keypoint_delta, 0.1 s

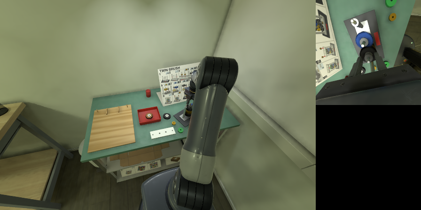R 227 592 574, 0 100 -1, 58 -1 -82, 38. Base. Head -16 46. Camera 1543, 0 72 69, 100 0 0

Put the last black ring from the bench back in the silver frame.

R499471500 E499500
